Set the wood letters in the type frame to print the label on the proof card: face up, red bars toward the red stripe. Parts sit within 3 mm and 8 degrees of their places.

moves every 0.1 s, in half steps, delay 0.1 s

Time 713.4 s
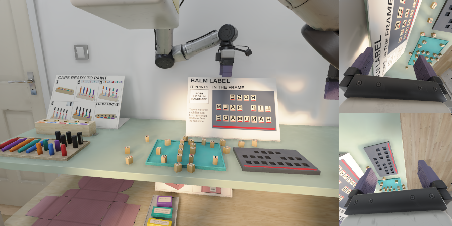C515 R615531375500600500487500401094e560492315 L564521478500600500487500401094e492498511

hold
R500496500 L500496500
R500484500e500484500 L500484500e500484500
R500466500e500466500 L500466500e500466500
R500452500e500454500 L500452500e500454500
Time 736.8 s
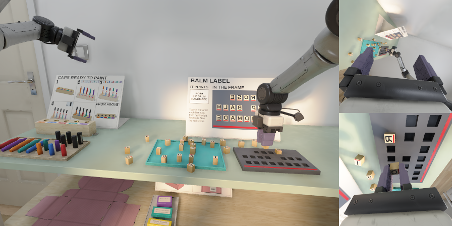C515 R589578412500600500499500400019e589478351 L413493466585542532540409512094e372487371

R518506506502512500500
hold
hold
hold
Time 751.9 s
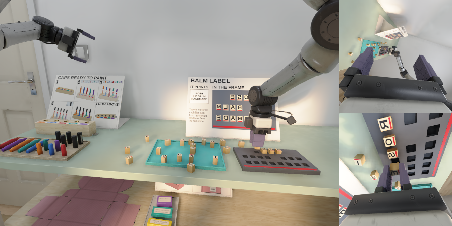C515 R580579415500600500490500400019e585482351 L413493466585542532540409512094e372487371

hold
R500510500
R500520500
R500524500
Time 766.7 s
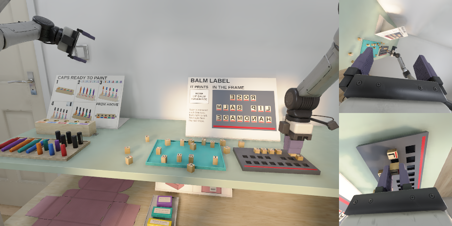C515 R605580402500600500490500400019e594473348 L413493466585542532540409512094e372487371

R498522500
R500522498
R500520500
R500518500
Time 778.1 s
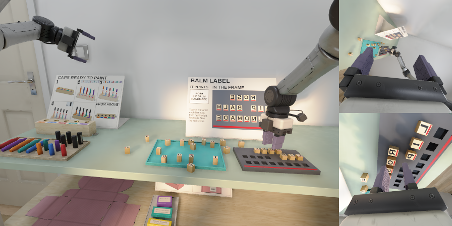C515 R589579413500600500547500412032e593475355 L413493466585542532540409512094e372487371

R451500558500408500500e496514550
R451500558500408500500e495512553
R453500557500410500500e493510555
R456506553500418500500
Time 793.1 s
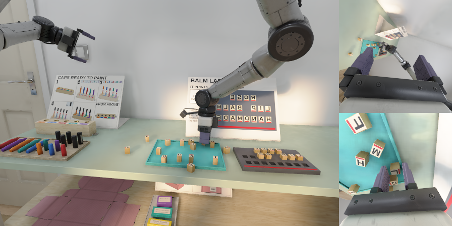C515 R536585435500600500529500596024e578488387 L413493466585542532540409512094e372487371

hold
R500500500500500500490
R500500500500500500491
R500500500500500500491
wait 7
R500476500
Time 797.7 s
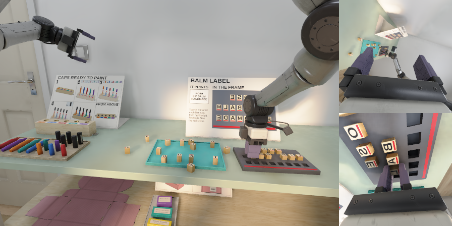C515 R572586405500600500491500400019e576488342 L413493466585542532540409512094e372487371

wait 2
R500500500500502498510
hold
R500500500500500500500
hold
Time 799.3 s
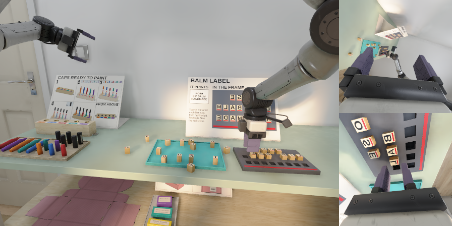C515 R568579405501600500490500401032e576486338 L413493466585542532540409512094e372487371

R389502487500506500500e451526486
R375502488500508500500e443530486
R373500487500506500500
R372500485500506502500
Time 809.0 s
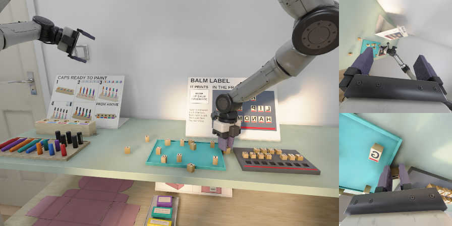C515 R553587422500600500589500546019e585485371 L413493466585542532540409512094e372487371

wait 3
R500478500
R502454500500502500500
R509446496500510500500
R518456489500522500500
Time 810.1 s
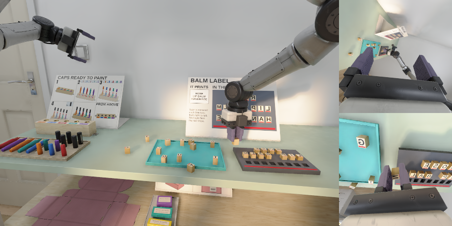C515 R563575415500600500600500502019e593477360 L413493466585542531540409512094e372487371

R577500454500598500500e514474451
R577500454500598500500
R579500455500598500500
R575502454500598500500
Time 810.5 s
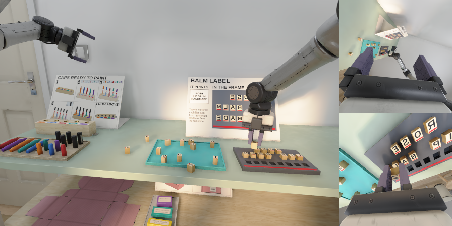C515 R579575406500600500577500436019e595472350 L413493466585542531540409512094e372487371

R575504454500598500500
R575506454502596500500
R570512459501588498500
R559518464500576498500
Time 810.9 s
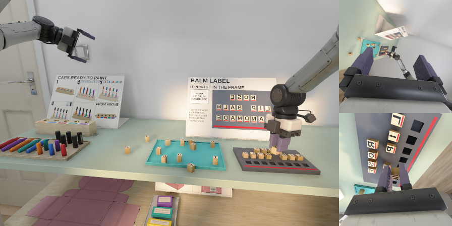C515 R595576396500600500519500402019e595469342 L413493466585542531540409512094e372487371

R539518476500554500500
R525512485500534500500
R513506493500516500500
hold
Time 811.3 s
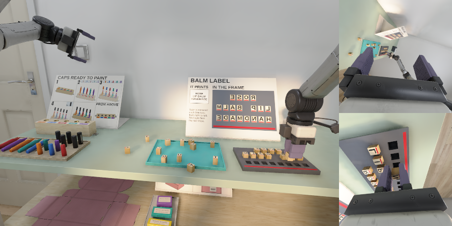C515 R601579392500600500490500400019e593470341 L413493466585542532540409512094e372487371

hold
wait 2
R498510500
R498520500e495510514
R498524500e493514514
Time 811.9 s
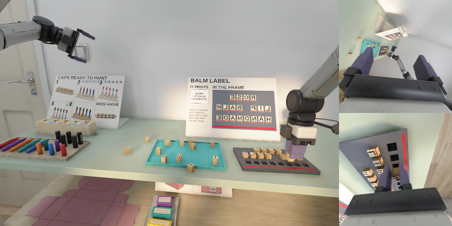C515 R601581392500600500491500400019e593471342 L413493466585542532540409512094e372487371

R502520501
R502518500
R500516500
R498510500
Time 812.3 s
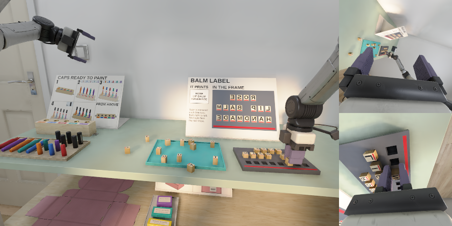C515 R601585392500600500491500400019e591474344 L413493466585542532540409512094e372487371

R500504500
hold
hold
R500500500500500500510
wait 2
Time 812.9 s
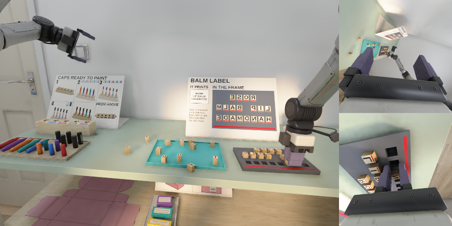C515 R601586392500600500491500400019e591474344 L413493466585542532540409512094e372487371

hold
hold
hold
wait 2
R500478500
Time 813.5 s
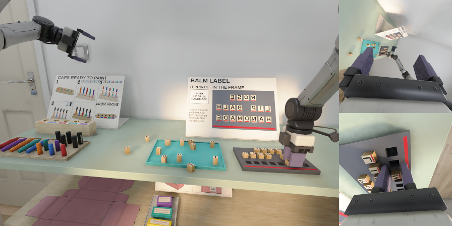C515 R601586392500600500491500400029e591474344 L413493466585542532540409512094e372487371

R498456500500500500503
R489460499500496500500
R468480498500490500500
R435494496500482500500
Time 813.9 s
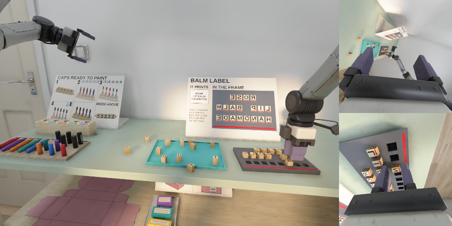C515 R599579392500600500493500400031e594469341 L413493466585542531540409512094e372487371

R410498494500474500500
R386500492500466500500
R370502492500462500500
R362502492500460502500
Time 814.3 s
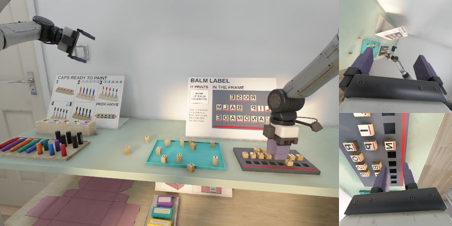C515 R579579391501600500513500401032e590472337 L413493466585542532540409512094e372487371

R364500491500460502500e468534496
R363500489500460500500e463538501
R364500491500460500500
R362500492500460500500
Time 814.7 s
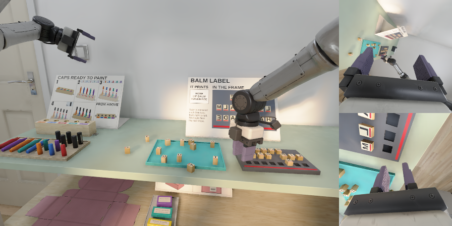C515 R551579389500600500541500409032e582480336 L413493466585542532540409512094e372487371

R366502491500460500500
R378506492500464500500
R395510494498468500500e448542515
R424512495498478500500e463530516
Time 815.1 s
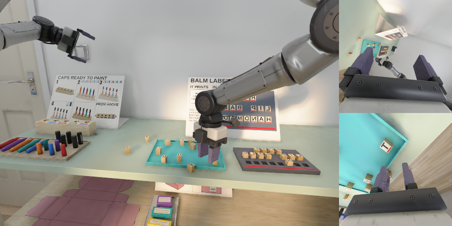C515 R524579388500600500564500423032e570490338 L413493466585542532540409512094e372487371

R454512497500486500500
R481508499
hold
hold
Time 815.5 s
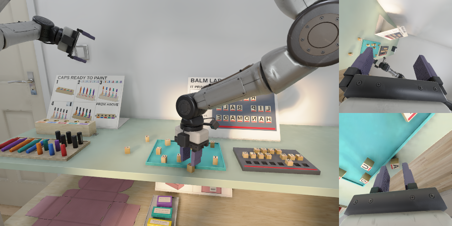C515 R515581387500600500571500429032e566493340 L413493466585542532540409512094e372487371

hold
R500516500
R502532500500500500477
R500530502
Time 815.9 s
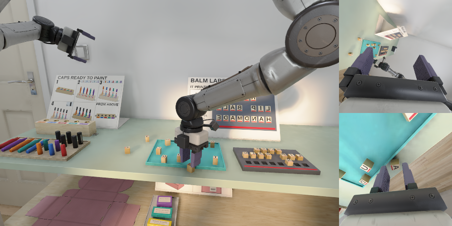C515 R515585387500600500571500429032e565494340 L413493466585542532540409512094e372487371

R502516501
R500506500
hold
R500502498500500502490
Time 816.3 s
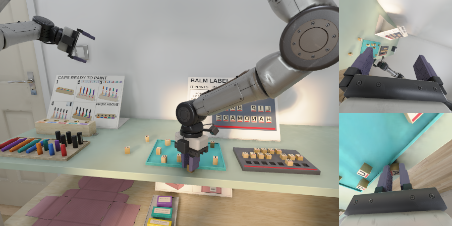C515 R515587387500600500571500429019e564494341 L413493466585542532540409512094e372487371

R500502498500500502491
hold
hold
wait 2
R500480498
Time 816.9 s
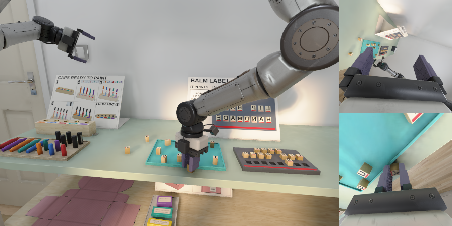C515 R515586387500600501571501429019e564494340 L413493466585542532540409512094e372487371

R502456500498498500500
R513448501500492500500
R529456501500480500500
R556470502500460500500
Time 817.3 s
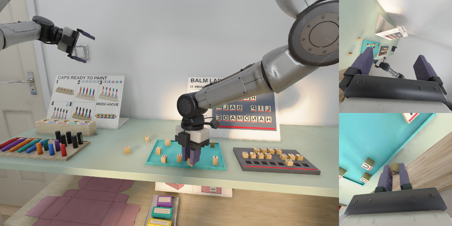C515 R517578387500600500573501432019e570490339 L413493466585542532540409512094e372487371

R582482506500442500500e580454529
R605492506500426500500e588444537
R617498507500416500500e584436538
R623500506500412500500e577434536
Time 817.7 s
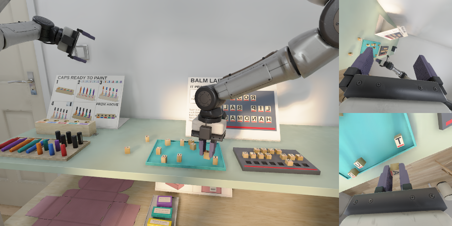C515 R535575388500600500596500471019e587479345 L413493466585542532540409512094e372487371

R624500508500410500500
R624500508500410498500
R624500508500410498500
R621500506500410500500
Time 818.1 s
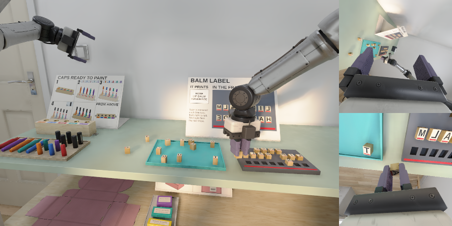C515 R561575390500600500594500534019e599466352 L413493466585542532540409512094e372487371

R624500508500410500500
R624502508500410500500
R622506508500410500500
R609512505500418500500
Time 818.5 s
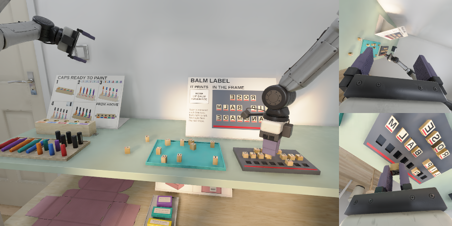C515 R586575391500600500555500584019e606457357 L413493466585542532540409512094e372487371

R594516505500430500500e509488545
R566516506500450498500
R543512506500468498500
R518508499500484500500
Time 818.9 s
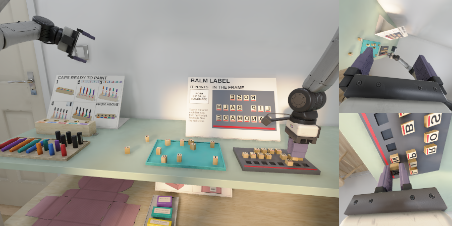C515 R604578392500600500514500599019e607455365 L413493466585542532540409512094e372486371

R506504499500494500500
hold
hold
hold
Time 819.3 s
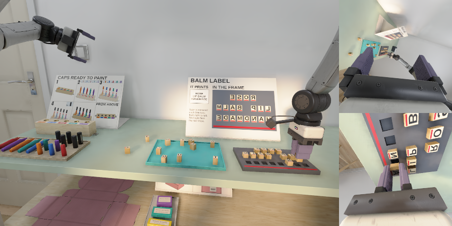C515 R605579392500600500509500600019e607456365 L413493466585542532540409512094e372486371

hold
R500508500
R500518500
R498522500
R498522500
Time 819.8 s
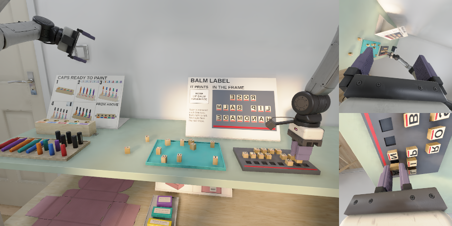C515 R605582392500600500509500600019e606458367 L413493466585542532540409512094e372486371

R500520500
R500518500
R500510500
hold
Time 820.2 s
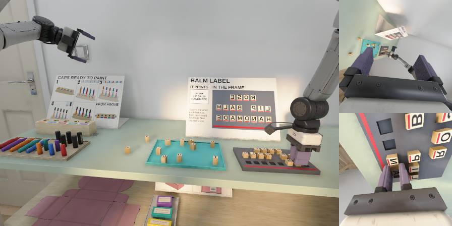C515 R605585392500600500509500600019e604461368 L413493466585542532540409512094e372486371

hold
R500500500500500500510
hold
hold
hold
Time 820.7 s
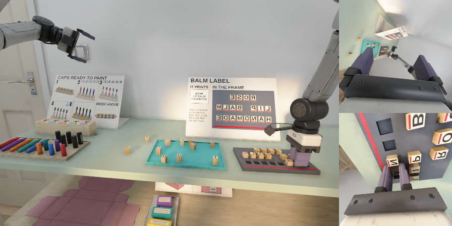C515 R605585392500600500509500600026e604461368 L413493466585542532540409512094e372486371

hold
hold
R500476500
R498456500500502500503
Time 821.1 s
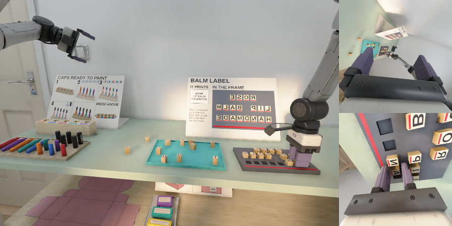C515 R605584392500600500509500600029e605460368 L413493466585542532540409512094e372486371

R491460504500508500500
R473482509500520500500
R445496518500540502500
R422500526500558500500
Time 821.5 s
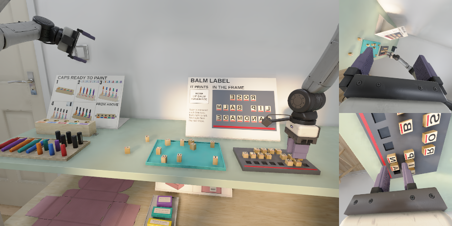C515 R600578394500600500524500597032e606457364 L413493466585542532540409512094e372486371

R402500535500574500500
R387502541500584500500
R383502542500588500500
R381500543500590500500e466554505
